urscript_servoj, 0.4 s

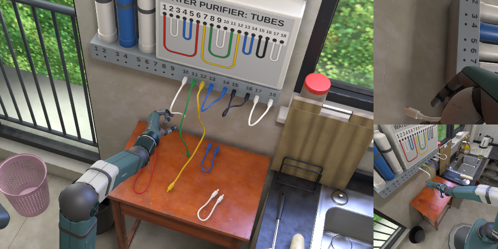R joints 0 7 121 -33 -52, 669 -21 322, 75 -48 -45, 65 62 43, 17, tips 15 25 124, 15 69 125, 6 44 74. Torso joints 513. Base. Camera -333 -455 1649, 59 22 -78, 40 -91 4
servoj([0.0057, 0.1227, 2.1154, -0.5679, -0.9044])
rq_move(211)
set_thumb([0.015, 0.025, 0.124])
set_index([0.015, 0.069, 0.125])
set_middle([0.006, 0.044, 0.074])
set_torso([0.513])
set_base([0.000, 0.000, 0.0000])

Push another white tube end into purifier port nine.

servoj([0.0121, 0.1873, 2.0684, -0.6107, -0.8385])
set_base([0.000, 0.000, -0.0001])
